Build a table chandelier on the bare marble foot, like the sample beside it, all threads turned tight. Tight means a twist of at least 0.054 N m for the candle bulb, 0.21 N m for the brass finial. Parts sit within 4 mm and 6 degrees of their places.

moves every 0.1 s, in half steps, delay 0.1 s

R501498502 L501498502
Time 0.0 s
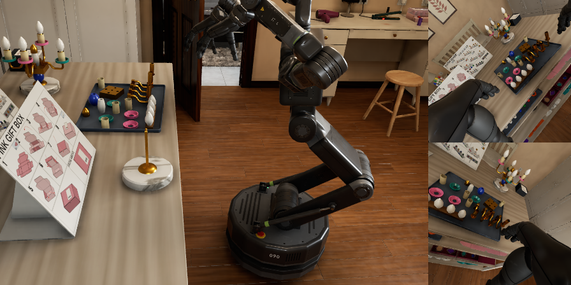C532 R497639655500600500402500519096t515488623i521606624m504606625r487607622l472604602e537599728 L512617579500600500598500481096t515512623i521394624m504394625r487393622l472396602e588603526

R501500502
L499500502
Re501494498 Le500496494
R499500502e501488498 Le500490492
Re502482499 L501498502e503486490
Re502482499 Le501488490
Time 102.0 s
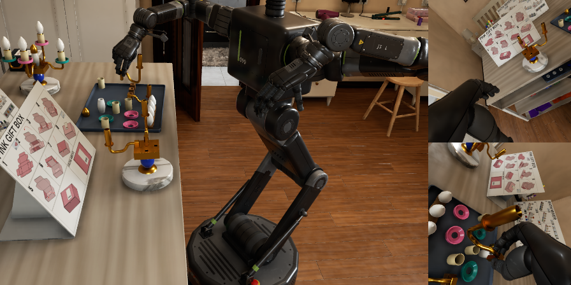C532 R422653620469594513462500407007t515536624i524556625m507558625r490542556l478541551e480606703 L550617484500600500597501522096t515512623i521394624m504394625r487393622l472396602e650585496

R519462391499532497500
R522460389498534499500
R526462390498534499500e401444392
R529462392498534499500
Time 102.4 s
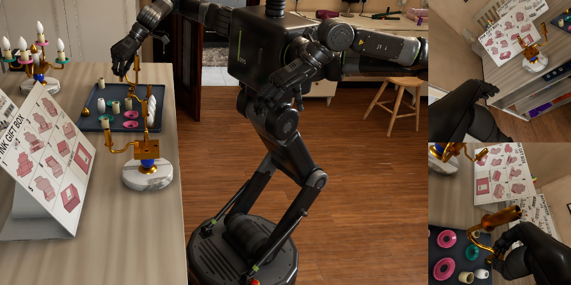C532 R427645599473594518443500418007t515536624i524556625m507558625r490542556l478541551e459597685 L550617484500600500597501522096t515512623i521394624m504394625r487393622l472396602e650585496

R531462392500532500500
R535462394499532497500
R539464395499532497500e452442352
R542464398498532499500
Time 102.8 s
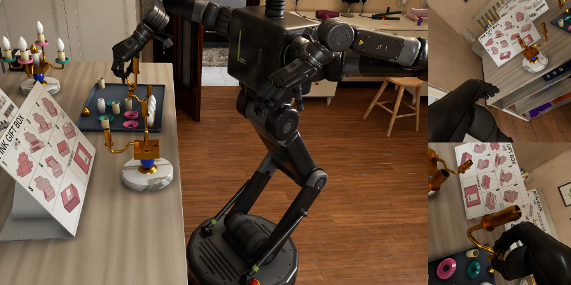C532 R434638578478595523426500432007t515536624i524556625m507558625r490542556l478541551e446586657 L550617483499600500597501522096t515512623i521394624m504394625r487393622l472396602e650585496

R544466399500532500500
R548466400498532499500
R551468401498532499500
R553468404498530499500e529452360
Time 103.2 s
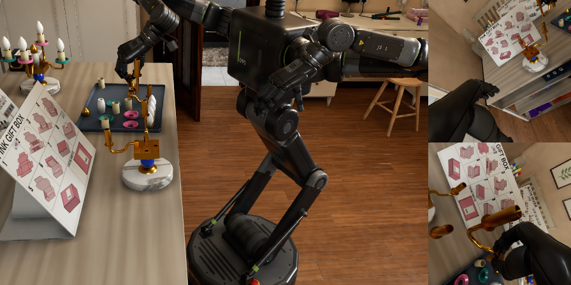C532 R443631558484595527413499450007t515536624i524556625m507558625r490542556l478541551e444578628 L550617483500600500597501522096t515512623i521394624m504394625r487393622l472396602e650585496

R553472410500528500500e544440371
R550474419500526500500e558434388
R542484438498520499500e549458415
R529490457498516499500
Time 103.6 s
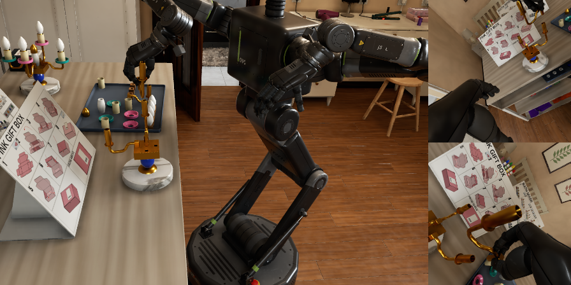C532 R454626540489595530405500468007t515536624i524556625m507558625r490542556l478541551e454567605 L551617483499600500597501522096t515512623i521394624m504394625r487393622l472396602e650585496

R515496480
hold
hold
hold
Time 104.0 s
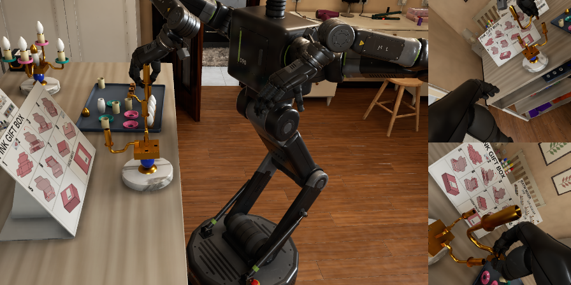C532 R457626536491595530404500473007t515536624i524556625m507558625r490542556l478541551e456566601 L550617483499600500597501522096t515512623i521394624m504394625r487393622l472396602e650585496

hold
hold
hold
R497498503
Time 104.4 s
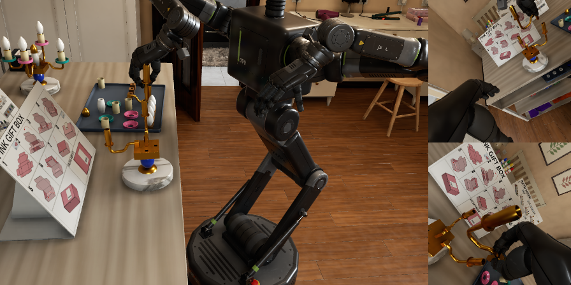C532 R457626536491595530404500473007t515536624i524556625m507558625r490542556l478541551e456566601 L551617483499600500597501522096t515512623i521394624m504394625r487393622l472396602e650585496

hold
hold
hold
B500501500
B503507500
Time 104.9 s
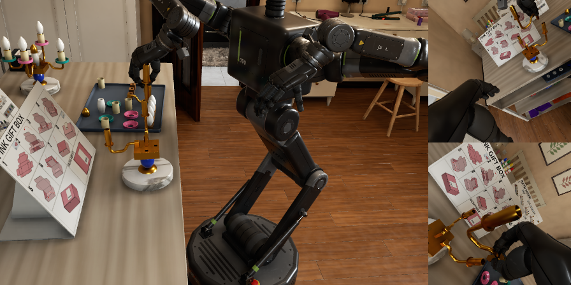C532 R457626536491595530404500473007t515536624i524556625m507558625r490542556l478541551e456566601 L550617483499600500597501522096t515512623i521394624m504394625r487393622l472396602e650585496

B509519500
R499500496 B515533501
B519543501
B521546501
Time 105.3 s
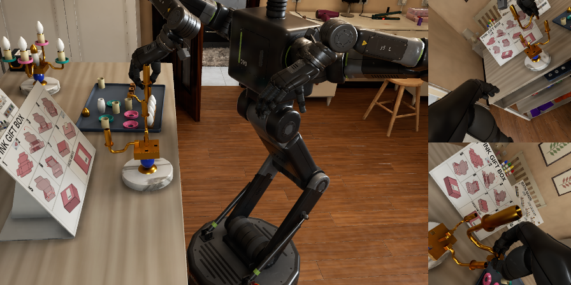C532 R458626528491595529404500473006t515536624i524556625m507558625r490542556l478541551e458567588 L552616475500600499597501522096t515512623i521394624m504394625r487393622l472396602e652585483

B520543501
B517537501
B511525500
B505511500
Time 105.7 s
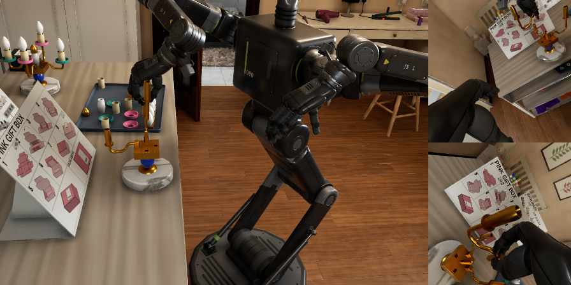C532 R462626505491595531404500472007t515536624i524556625m507558625r490542556l478541551e460566571 L555617452499600501597501523096t515512623i521394624m504394625r487393622l472396602e654585466

hold
hold
hold
hold
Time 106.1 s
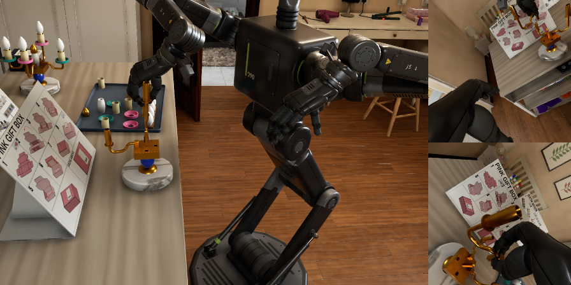C532 R461626507491595529404500472006t515536624i524556625m507558625r490542556l478541551e460566571 L555616454500600499597500523096t515512623i521394624m504394625r487393622l472396602e654585466

hold
hold
hold
hold
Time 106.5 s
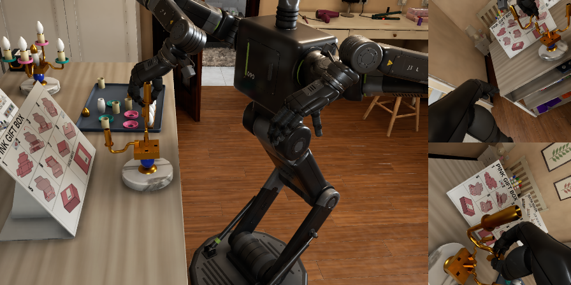C532 R462626504491595530404500472007t515536624i524556625m507558625r490542556l478541551e460566570 L556617452499600500597501523096t515512623i521394624m504394625r487393622l472396602e655585466

hold
hold
R498516499
R498536499
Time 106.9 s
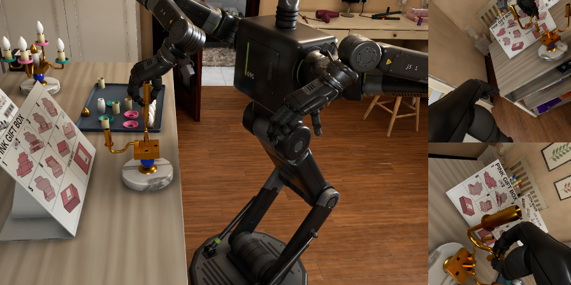C532 R461626505491595530404500472006t515536624i524556625m507558625r490542556l478541551e460567570 L555617453500600500597501523096t515512623i521394624m504394625r487393622l472396602e655585466

R497562503
R496576505
R496582505
R497578503e493536483
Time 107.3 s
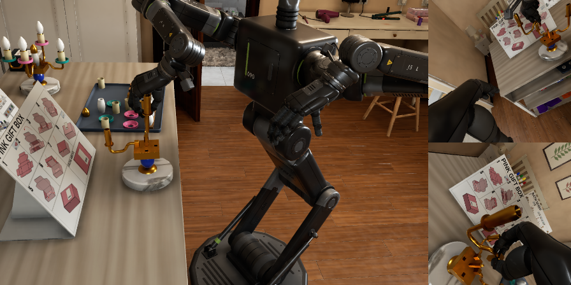C532 R461639506491595530404500472006t515536624i524556625m507558625r490542556l478541551e457574568 L555617452499600500597501523096t515512623i521394624m504394625r487393622l472396602e654585466

R497562501
R500542500
R500522500
hold
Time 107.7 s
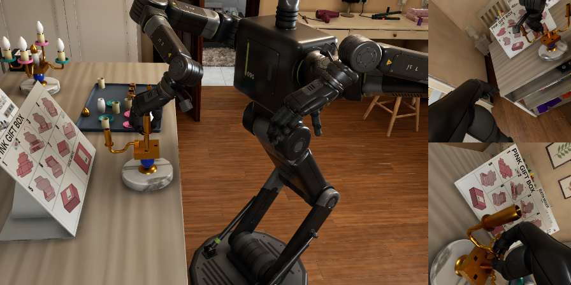C532 R461650505491595530404500472007t515536624i524556625m507558625r490542556l478541551e457579566 L555617452499600500597501523096t515512623i521394624m504394625r487393622l472396602e654585466

hold
hold
hold
R497508503497504497500
R494520504496508494500
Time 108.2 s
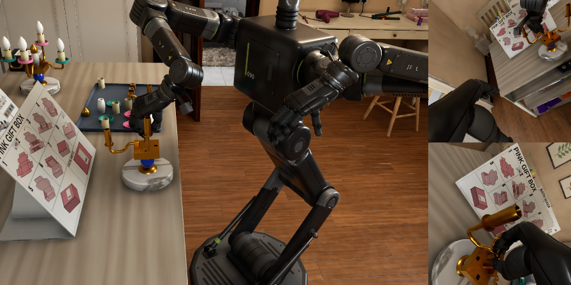C532 R461651505491595530404500472006t515536624i524556625m507558625r490542556l478541551e456579566 L555617452499600500597501523096t515512623i521394624m504394625r487393622l472396602e654585466

R492528506495510490500
R491528503495510490500
R493526502
R497522501497502497500
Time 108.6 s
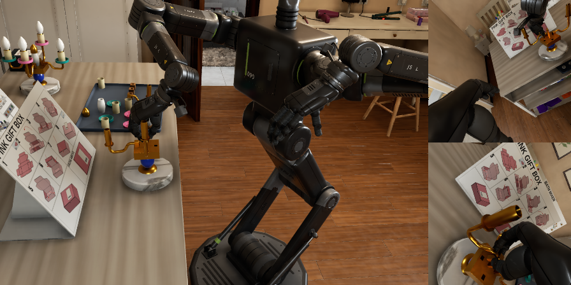C532 R460656506499596527402505479006t515536624i524556625m507558625r490542556l478541551e454584567 L555617452499600500597501523096t515512623i521394624m504394625r487393622l472396602e655585466

hold
hold
hold
hold
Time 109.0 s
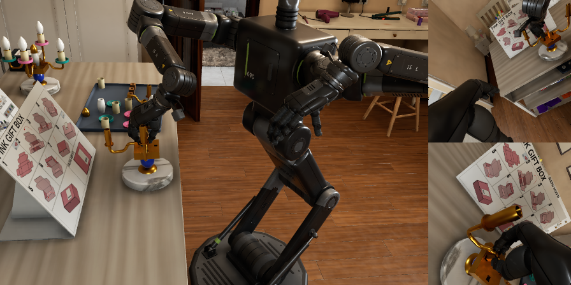C532 R460659506499596526402505479006t515536624i524556625m507558625r490542556l478541551e454585567 L555617452499600500597501523096t515512623i521394624m504394625r487393622l472396602e654585466

R497500501
R497502501502500501500
R497506501
R500508500
R500510500
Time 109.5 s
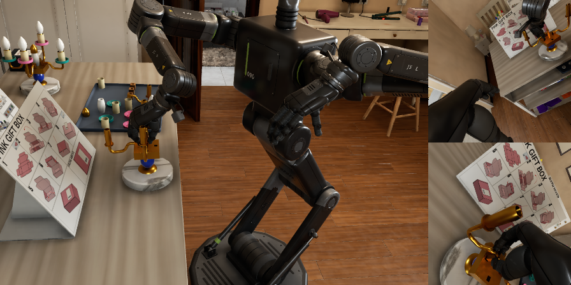C532 R460660506499596527402505479006t515536624i524556625m507558625r490542556l478541551e454585566 L555617452499600500597501523096t515512623i521394624m504394625r487393622l472396602e654585466

R499510502
R499510502500498500500
R501510503500496500500
R501510503500494500500
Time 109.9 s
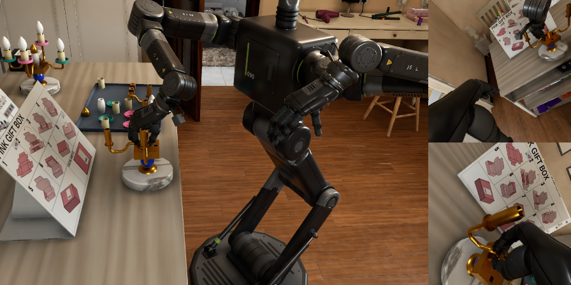C532 R460662506499596528403505478006t515536624i524556625m507558625r490542556l478541551e454587566 L555617452499600500597501523096t515512623i521394624m504394625r487393622l472396602e654585466

R501510503498492499500
R501510503498492499500e499498502
R501510503500492500500
R501508503
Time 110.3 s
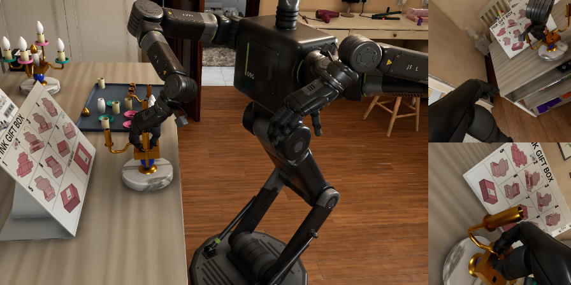C532 R461664506497596527404505473006t515536624i524556625m507558625r490542556l478541551e454587566 L555617452499600500597501523096t515512623i521394624m504394625r487393622l472396602e654585466

R501508503
R499506502
hold
R499498502
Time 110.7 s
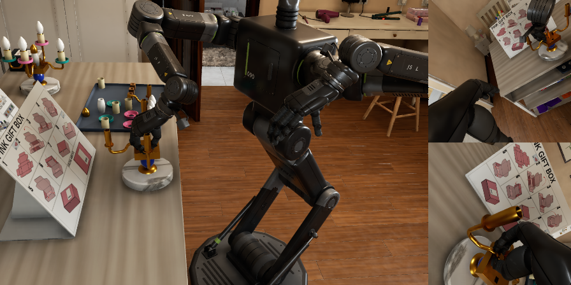C532 R461665506497596527404505472006t515536624i524556625m507558625r490542556l478541551e454588566 L555617452499600500597501523096t515512623i521394624m504394625r487393622l472396602e655585466

hold
hold
hold
hold
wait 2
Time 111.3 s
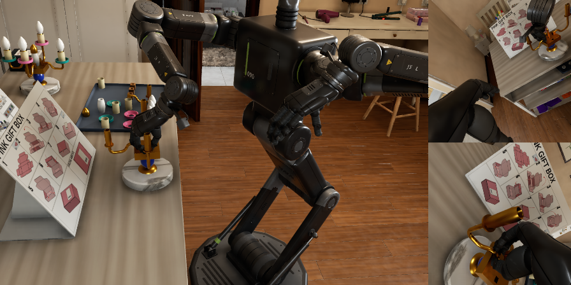C532 R461665506497596527404505472006t515536624i524556625m507558625r490542556l478541551e454587566 L555617452499600500597501523096t515512623i521394624m504394625r487393622l472396602e655585466

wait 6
R497500503t501516495i498492497m499492497
Rt500503499i500499499m500498499
Rt500499500i500501500m500501500
Rt500499500i500502500m500502500
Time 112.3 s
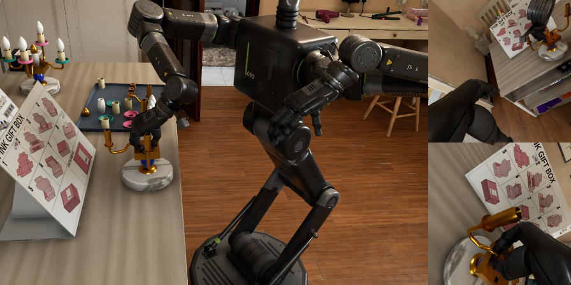C532 R461665506497596527404505472009t516534624i524557625m507559625r490542556l478541551e454587566 L555617452499600500597501523096t515512623i521394624m504394625r487393622l472396602e655585466

Rt500499500i500502500m500502500
Rt500498500i500503500m500503500
Rt500493499i500509500m500507500r500499502l500499501
Rt500488500i501515500m500512500r500499504l500499503
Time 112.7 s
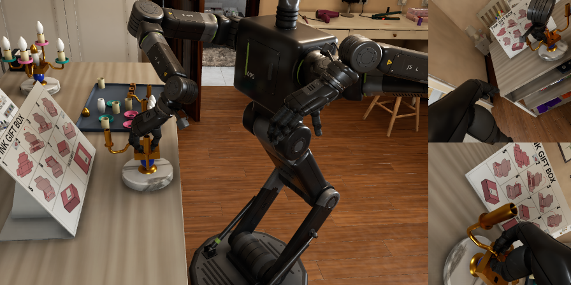C532 R461665506497596527404505472016t516531624i524561625m507563625r490542556l478541551e454588566 L555617452499600500597501523096t515512623i521394624m504394625r487393622l472396602e655585466

Rt500484500i500519500m500516500l501497504
Rt499483500i500522499m500517500r500499506l501499505
Rt499482500i499524499m500518500
Rt500485500i499517500m500514500r500500504l501500503
